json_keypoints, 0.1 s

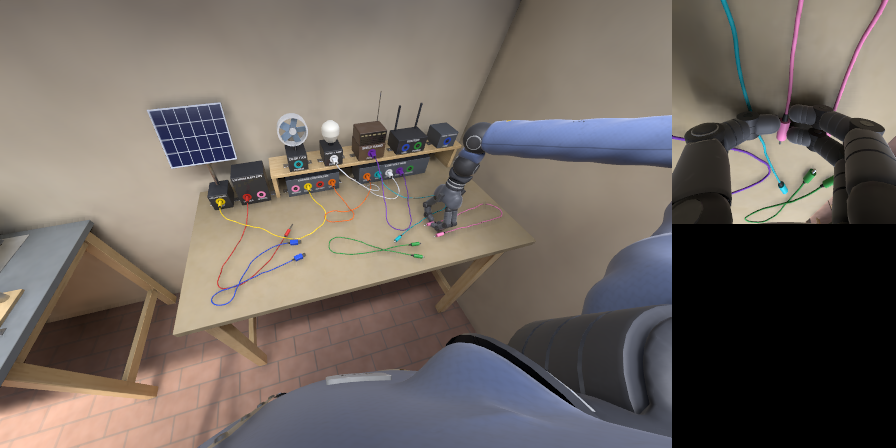R 613 -566 854, -9 17 -98, -99 -16 6, 8, tips 0 -16 158, 15 15 159, -15 14 160. Base. Head -15 49. Camera 130 -29 1555, 63 -16 -76, -26 -97 0
{"arm": {"points": [623.3, -586.3, 972.2, 626.6, -563.7, 853.6, 599.0, -568.1, 855.3], "thumb": [0.0, -16.0, 158.4], "index": [15.2, 14.8, 159.4], "middle": [-15.2, 14.3, 160.4]}, "base": [0.0, 0.0, 0.000], "head": [-0.260, 0.856]}

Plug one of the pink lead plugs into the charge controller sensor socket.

{"arm": {"points": [623.8, -586.4, 971.3, 626.9, -563.7, 852.7, 599.6, -568.0, 854.4], "thumb": [0.0, -15.0, 157.4], "index": [15.2, 13.8, 159.4], "middle": [-15.2, 12.3, 159.4]}}
